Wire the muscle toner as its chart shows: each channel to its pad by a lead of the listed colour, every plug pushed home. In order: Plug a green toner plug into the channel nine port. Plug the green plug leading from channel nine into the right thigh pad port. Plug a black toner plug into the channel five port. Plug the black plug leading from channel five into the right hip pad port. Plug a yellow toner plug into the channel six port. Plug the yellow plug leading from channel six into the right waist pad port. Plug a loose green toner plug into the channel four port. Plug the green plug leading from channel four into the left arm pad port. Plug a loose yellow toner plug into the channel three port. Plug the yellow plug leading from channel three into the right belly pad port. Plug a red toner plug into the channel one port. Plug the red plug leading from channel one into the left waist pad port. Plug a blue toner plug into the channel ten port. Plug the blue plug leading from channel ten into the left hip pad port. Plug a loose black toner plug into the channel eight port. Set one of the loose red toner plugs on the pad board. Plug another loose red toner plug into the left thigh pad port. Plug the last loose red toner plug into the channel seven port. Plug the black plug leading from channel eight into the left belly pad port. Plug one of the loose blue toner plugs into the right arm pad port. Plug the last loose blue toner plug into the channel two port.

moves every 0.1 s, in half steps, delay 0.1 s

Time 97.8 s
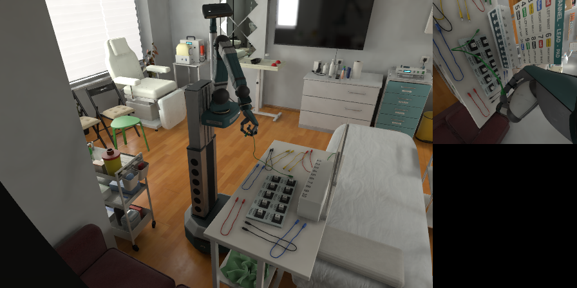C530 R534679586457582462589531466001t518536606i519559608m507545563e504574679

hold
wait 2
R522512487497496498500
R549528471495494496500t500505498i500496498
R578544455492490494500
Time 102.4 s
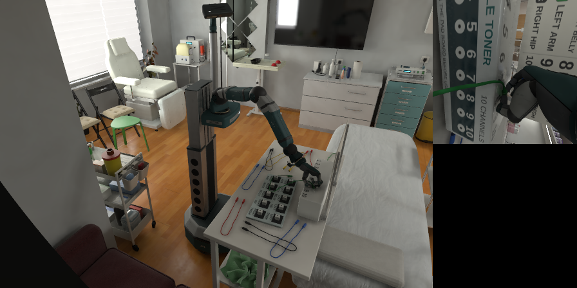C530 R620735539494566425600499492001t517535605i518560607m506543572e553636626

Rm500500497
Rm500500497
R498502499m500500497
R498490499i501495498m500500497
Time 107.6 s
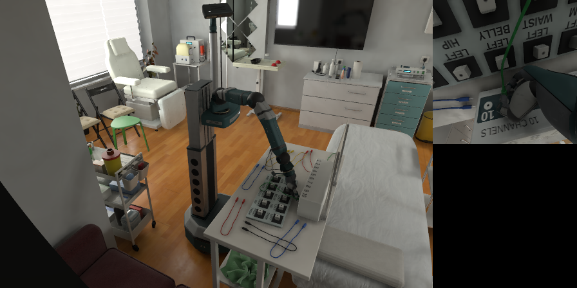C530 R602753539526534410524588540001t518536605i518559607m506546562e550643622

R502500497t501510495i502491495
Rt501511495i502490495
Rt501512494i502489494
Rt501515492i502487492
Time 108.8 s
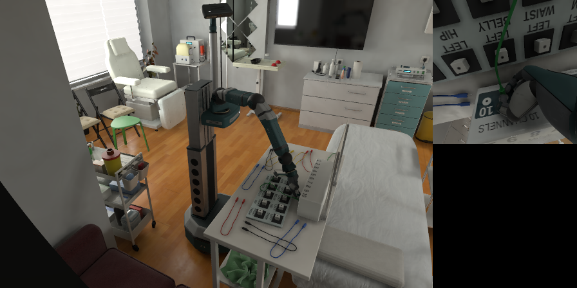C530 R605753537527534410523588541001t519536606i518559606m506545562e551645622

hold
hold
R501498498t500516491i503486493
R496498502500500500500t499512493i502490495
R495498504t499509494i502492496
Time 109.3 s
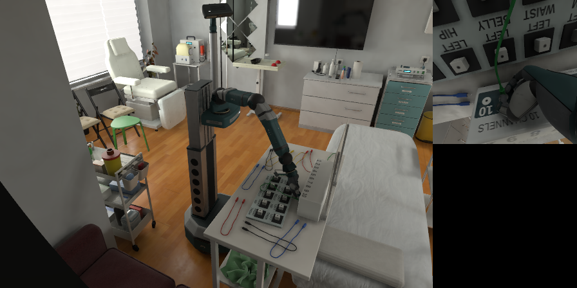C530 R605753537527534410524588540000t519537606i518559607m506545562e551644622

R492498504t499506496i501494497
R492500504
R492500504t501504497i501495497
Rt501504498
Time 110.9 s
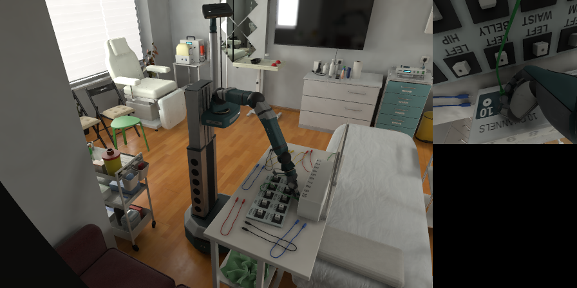C530 R603752539527534410523588541005t516533606i518563608m506545562e550640622

R478458551505508494500t501497500m500499506
R485446554511520486500m500500506
R498466556519534477500m500500506
R508494556525548469500m500500506
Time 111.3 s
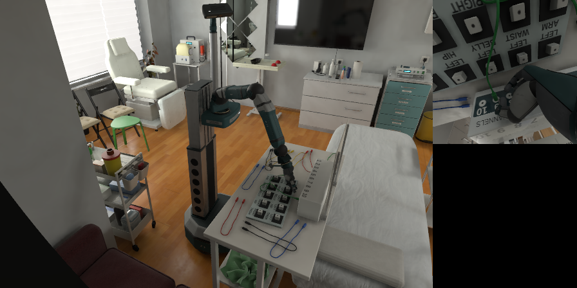C530 R599743550521537409534584542008t517530606i517564608m506544569e550627627

R514508558529554464500
R514510558530556463500
R512510558531554465500m500500501
R512508558531554465500
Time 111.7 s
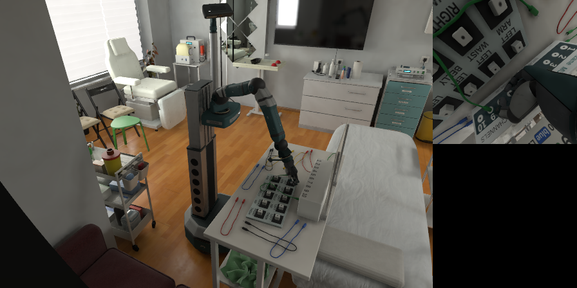C530 R601746562498554416570561537009t517530606i517565608m506544574e552624631

R510508557532554467500
R508510556532556467500
R506510556532556467500
R504510555532554467500
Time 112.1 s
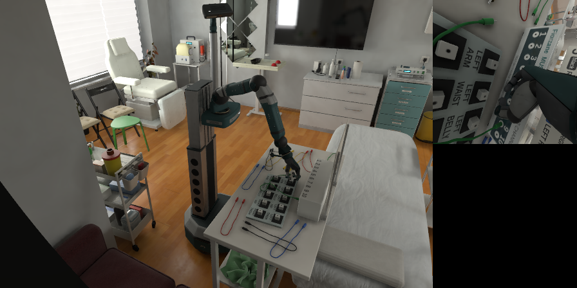C530 R602748575483574435593534515009t517530606i517565608m506544574e554621634

R504510555532554467500
R501510556532556467500
R498510553533556469500
R498512553533554469500
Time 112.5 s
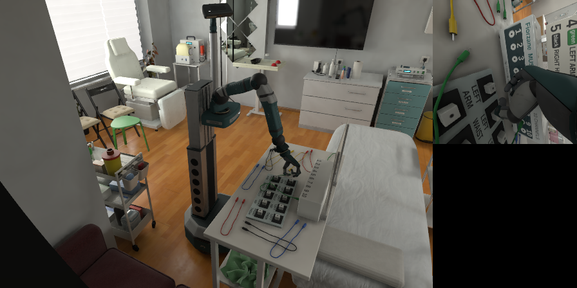C530 R602751588482591462597511480009t517530606i517565608m506544574e555619637

R498512553533554469500
R496510552534556468500
R494510552534556468500
R492512551533554469500
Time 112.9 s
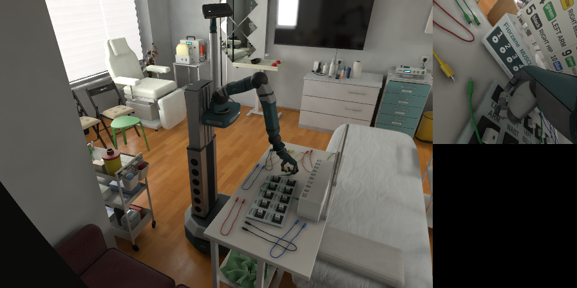C530 R601754600495599491582499443009t517530606i517565608m506544574e556619638

R494518545529546474500
R495524536524538478500
R496532522515524486500
R497536508
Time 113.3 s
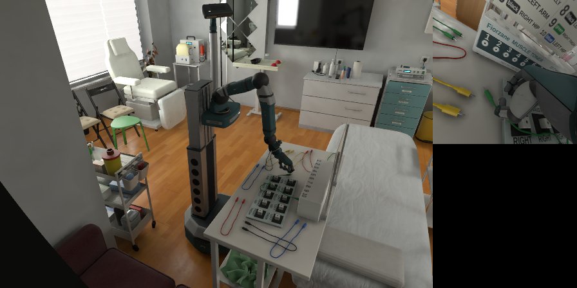C530 R601758609513599509560499420009t517530606i517565608m506544574e558622638

R500524500
hold
hold
R499500502
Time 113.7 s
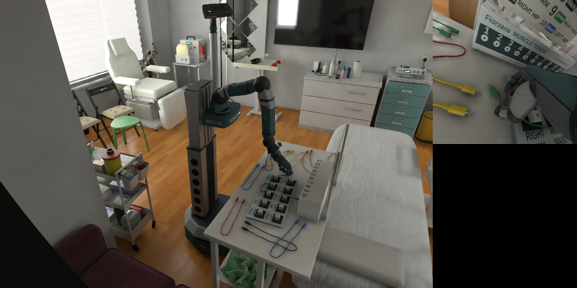C530 R601762610514598510559500419009t517530606i517565608m506544574e559625638

hold
hold
R516510505502502497500
R531520508505506494500
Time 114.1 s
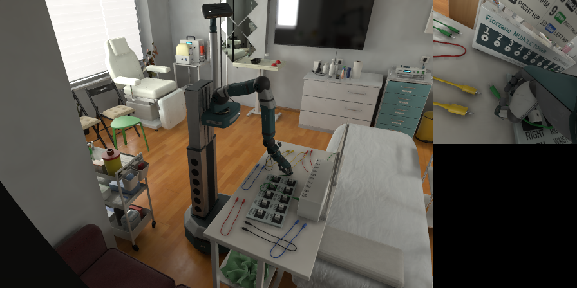C530 R602763610515598511559500419009t517530606i517565608m506544574e560626638

R525528506504504495500
R510530503t500505500i501494500
R503518500
R500506500i501494500
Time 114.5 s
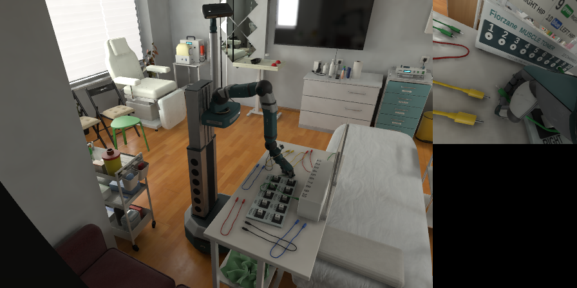C530 R605768611518598512557500418003t518533606i518560608m506544574e563631638

Rt500499500i500499499
Rt500499499i500498498m500500499
Rt501501499i501496498m500500497
R499500502t501503499i501496498
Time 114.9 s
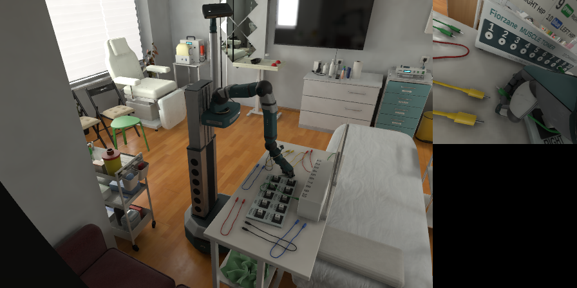C530 R605768611518598512557500418002t518533605i518559607m506544573e563631638

R498486506500500500500m500500497
R499472512t500505499i500495499m500500497
R498482526500496500500t500503499i500497499m500500497
R497502535500494500500t500501500i500498500m500500497
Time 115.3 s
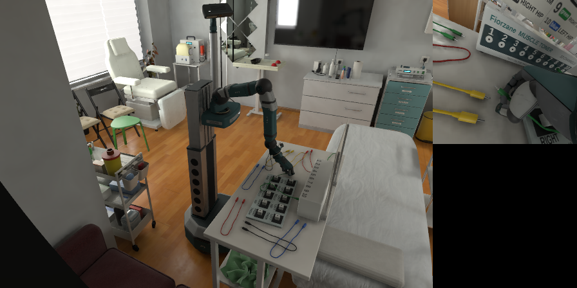C530 R605764614518598512558500419001t517534606i518558607m506544569e562628640

R498520526m500500497
R499526512i500499499m500500499
R500516503i500499500m500500501
R502506501501502498500t500499500i500501500m500500502
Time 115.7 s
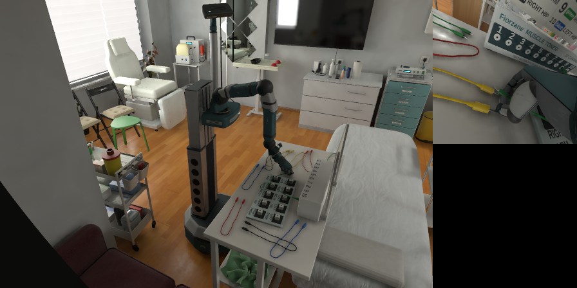C530 R605768617518598513560500420001t518534605i518558607m506544567e564631640

R500506500506512492500
R500506500510524483500
R499506502515534473500
R499506502518538466500
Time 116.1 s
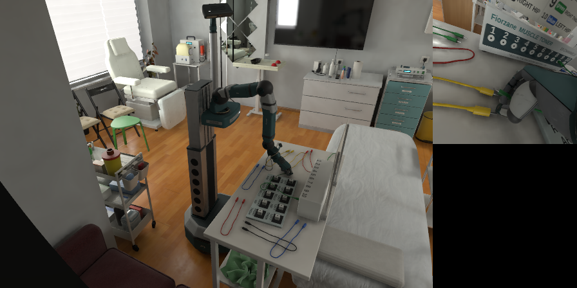C530 R605768617531594515547499412002t517534605i519559607m506544568e565633639

R497508500518540461500
R497508500516536457500i500499500
R496508502514532458500
R497508500510524463500t499497502i499502501
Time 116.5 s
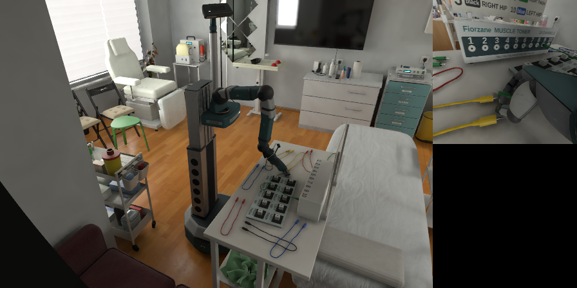C530 R606767618561578513522500402002t518534605i519558607m506544568e566641638

R499506502505514476500t499496502
R499506502503506490500t500500501i500501501m500500506
R500506500t500503500i500498500m500500504
Rt500505499i501496499m500500499
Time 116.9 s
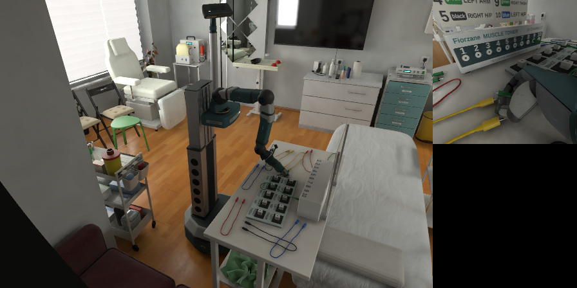C530 R606767618570571511516500401003t518533606i518559608m507543570e566645637

Rm500500497
R502504501t500505498i501496498m500500497
R502488501i500495498m500500497
R503472500m500500497
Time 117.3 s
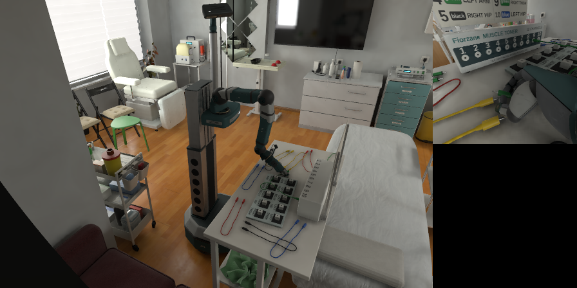C530 R606767618570571511516500401001t518535606i519558607m507544567e566644637

R501460498i501496498m500500497
R500460500t500502499i501498499m500501498
R499476502i500498499m500501500
Rm500500501
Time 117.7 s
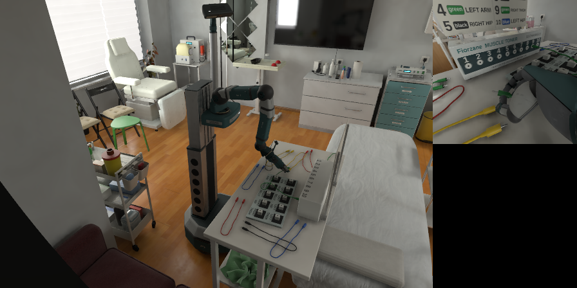C530 R606759618570571511515500401002t518534606i519558607m507544564e565636638

Rm500500502
hold
R498498496499500502500m500500502
R489484477489498504500t500505498i501495498m499500500
R477470453479494512500m500500498
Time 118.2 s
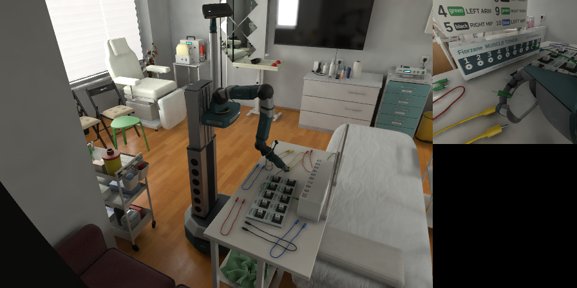C530 R606759617569571510516499401001t518534606i518558607m507544566e564635637

R462454427465492521500t500506498
R450446406455490527500i501495498m500501498
R444452387448488536500t501507497i501494497
R444466377446486542500t501508496i501493496m500501499
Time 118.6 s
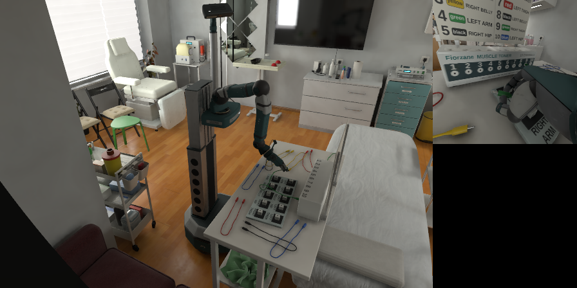C530 R597749599556582493524475406001t518535606i519557607m506545564e553626631

R443480371444486546500t501509496i501492496
R439490370446486550500t501510495i502491495
R434492374448488554500t501511494i502490494
R426492378450488555500t501512494i502489494
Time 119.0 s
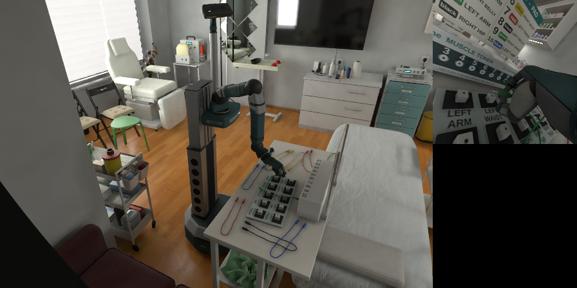C530 R584746571528589463547454425001t518536606i519557607m506545563e543626622

R419494383452492554500
R414494387454492556500
R418492392458494556500
R423488396463494557500
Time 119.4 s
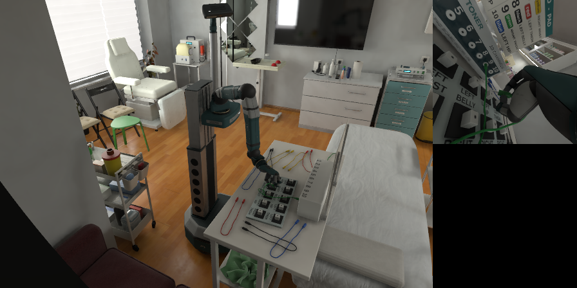C530 R566744546497576435570455445000t518536606i519557607m506545563e533631615

R429486401466494557500
R440488409469496552500
R454508431476496539500
R469530455484498525500
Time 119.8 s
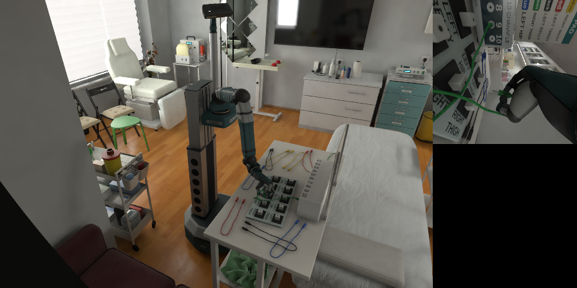C530 R551741525474552419586475456000t518536606i519557607m506545563e527637611

R484542478492500514500
R495540494
R500526500t502510495i502490495m500500499
Rt501506497i501494497
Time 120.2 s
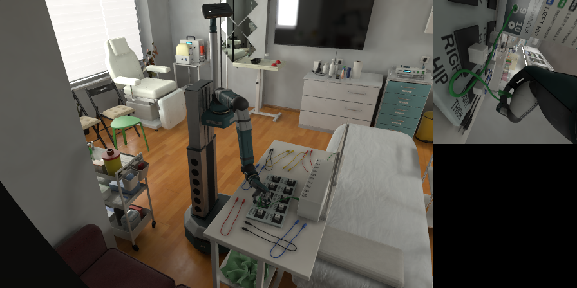C530 R548748520470546416589481458000t518536606i519557607m506545563e526646608

Rt501504498i501495498
hold
R502500501500500500500
hold
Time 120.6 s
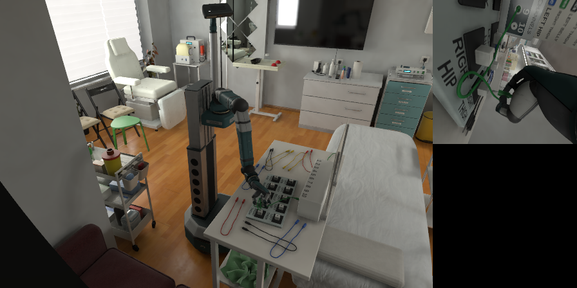C530 R548749520470546416589480458001t518535606i519557607m506545562e526646608

hold
R498504499
R497508500
R497508500
R500506500
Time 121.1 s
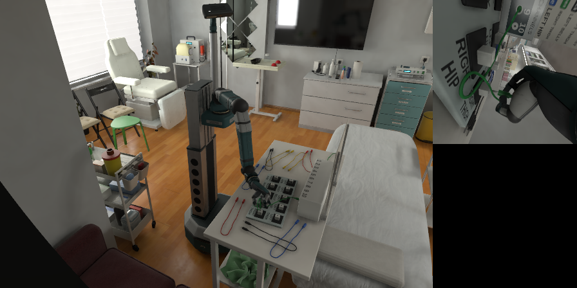C530 R548750520470546416589480458001t518535606i519557607m506545562e526647608

R500506500
R500506500
R500506500
R500506500
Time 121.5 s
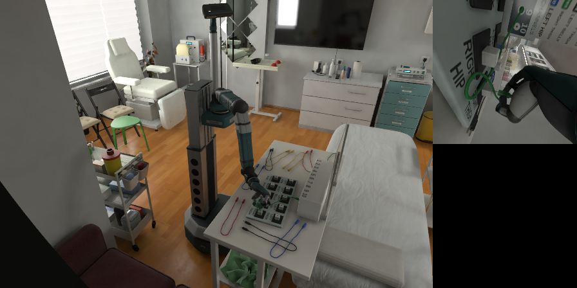C530 R548751520470546416589480458001t518535606i519557607m506545562e526649608

R502506501500500503500
R503508500502498504500
Rt501507497i501494497
Rt501508496i501492496
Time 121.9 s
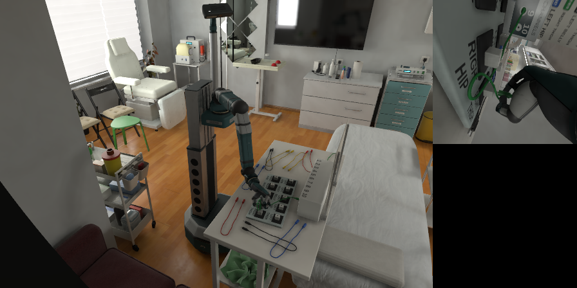C530 R548752520470546416589482458001t518535606i519557607m506545562e526649608

Rt502509496i502491495
Rt502510495i502490495
R499504502t502514493i502487493m500500501
R497510500t503518490i503484489
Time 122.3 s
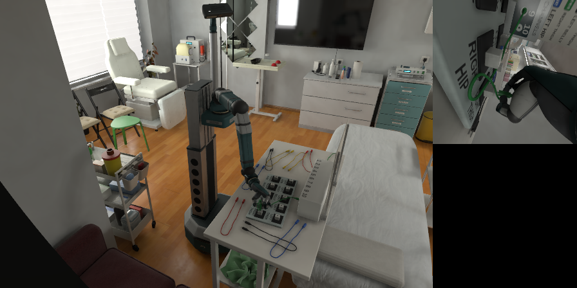C530 R548752520470546416589482458001t518536605i519557607m506545562e526649608

R497518500i502483489
R496526502502500501500t503518490
R495526504t504518490
hold
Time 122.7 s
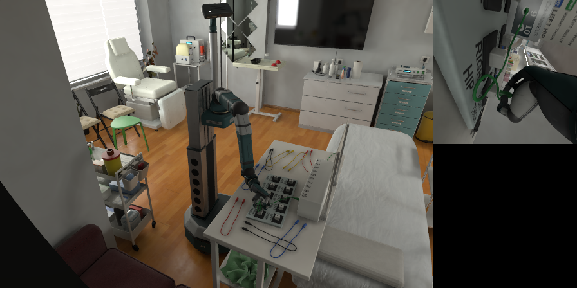C530 R548754520470546416589482458000t515538604i519557607m506545563e526652608

R498516503t506516492i503482488
hold
hold
R499508502t503508497i501490495
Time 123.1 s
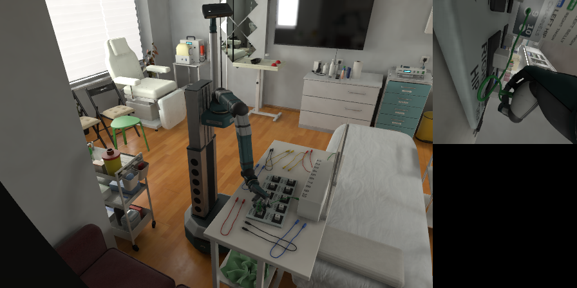C530 R548755520470546416589482458000t515538604i519557607m506545563e526652608

R499500502502500501500t500500499i500499500
R502494501514500505500t500498501i501502500
R504492501527498510500t500496500i500503499
R504490501530498513500t501494500i500505499m500499503
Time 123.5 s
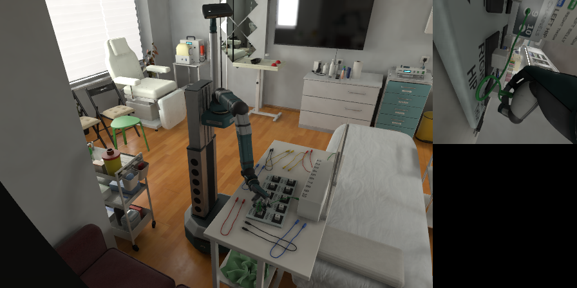C530 R548754520469551420589487457001t515536605i519560608m506545563e526646608

R504490501527498510500t502493501i499505499m500498506
R503494500518500506500t502496502i499503500m500498507
Rm500500506
Rm500500505
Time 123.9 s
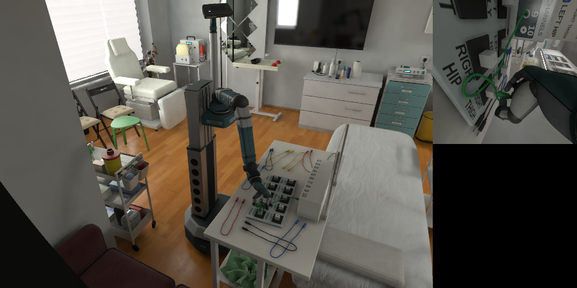C530 R549754521466561429590500457010t517529606i518565607m506543570e526641609

Rm500500502
Rm500500502
Rm500500502
hold
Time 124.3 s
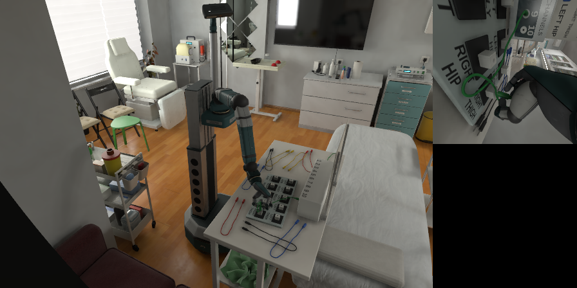C530 R549753521466562429590500457010t517529606i518565607m507543573e526641609

R498498499m499501502
R500496497t501505500i501495500
Rm500500501
Ri500495500
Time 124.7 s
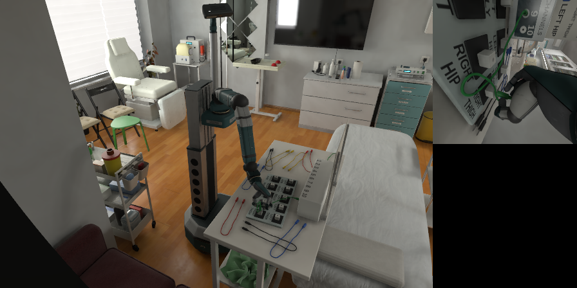C530 R548753521466561429590500457006t517531607i518563608m506544575e526641609

Rt500499500i500495500
Rt500497499i501495500m500500499
Rt500497500i501495500
Rt500499500i500499500
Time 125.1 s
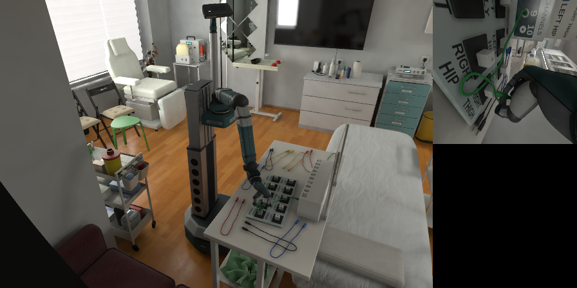C530 R549753520466561429590500457004t518531606i519557608m506544574e526641609

Rt501508497i501494496m500500499
Rt501515493i502488492m500500497
Rt502519490i503484489m500500497
R499502502t502519490i503483488m500500497
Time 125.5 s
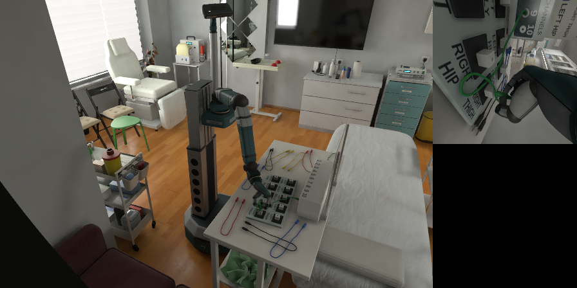C530 R549753520466561429590500457001t518534605i520556608m506544572e526641609

R498508503i503482488m500500497
R498516503m500500497
R496522505m500500497
R496526505i504481487m500500497
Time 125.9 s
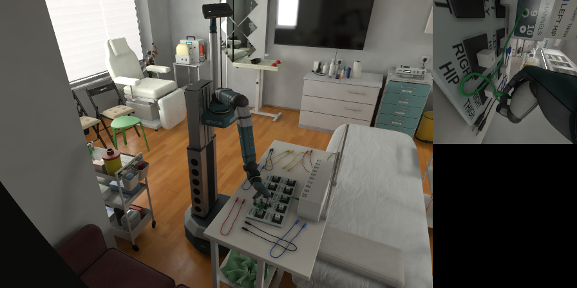C530 R548753521466561429590499456000t517535605i518556608m506544568e526642609

R495524504
Rm500500497
hold
hold
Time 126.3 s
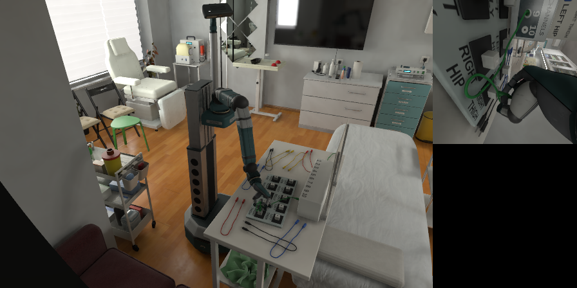C530 R548755521466561428590499456000t516536605i519557608m506544565e526643609

R498504503t503514493i503484490m500501498
R499496502500500500500t503510495i503487492
R499494502t502508496i502489494
R499492502t501506497i502491495
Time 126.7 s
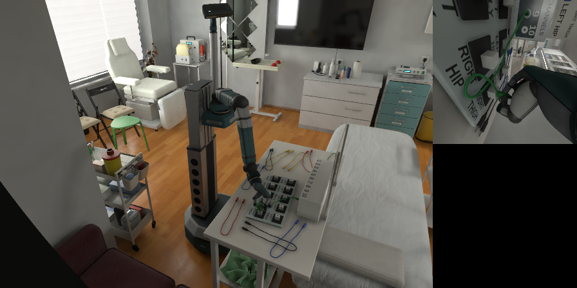C530 R548754521466561429590499456000t517535606i518556609m506545562e526642609

R498490499t501505497i502492495
R498490499t500504498i501493496
hold
Rt499503498i501494496
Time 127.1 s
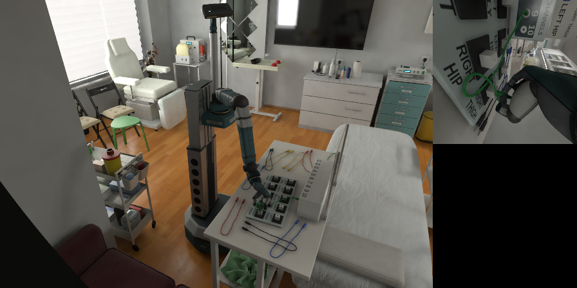C530 R548754521466561429590499456001t518535606i519557609m506545562e526641609

hold
Ri501494497
Rm500500501
Rt499503499i501495497
Rt499502499i501496498
R500496500t500501499i500498499m500500499
Rt500499500i500501500m500500499
R500496503t500496501i499503500
R502492507t500494501i500505499
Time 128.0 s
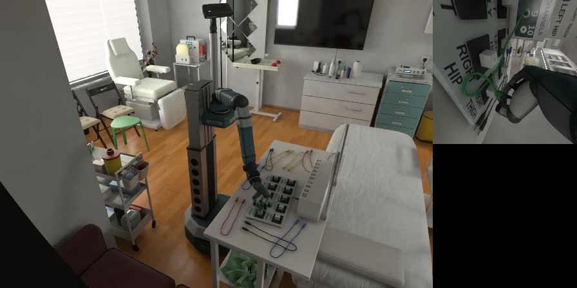C530 R548753521466561429590499456003t518534606i518559609m506545562e526641609

R510478517500498500500i499507498m500499505
R516456529500496500500t499499500m500499506
R516426532500496500500i499502500m500500506
R516408532500496500500i500499500m500500506
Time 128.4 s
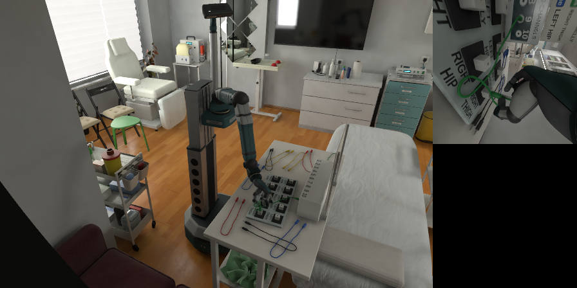C530 R550747525467561428591499458010t518529607i517566608m506544567e527631613

R529412534504494498500m500500506
R548432543508494496500
R573462563513492492500
R591488585517490490500
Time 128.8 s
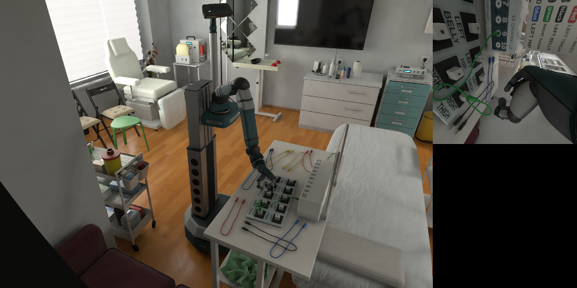C530 R559730534472564429592498462009t517530607i518565608m506544574e530616621

R596498598522488491500
R594500604522488491500
R589502608522490491500
R586502613523490492500
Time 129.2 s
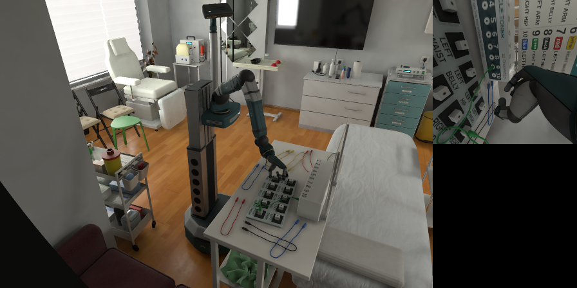C530 R579730555482576437595497469009t517530607i518565608m506544574e539610630

R579502618524490495500
R573500623522490497500
R566500626522490497500
R560502631524490498500
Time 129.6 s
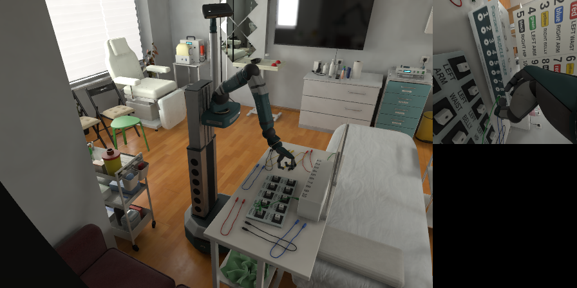C530 R594731581490585449597498476009t517530607i518565608m506544574e546605641

R553502634524492501500
R546502636524492501500
R538502640523492502500
R529500643524492505500
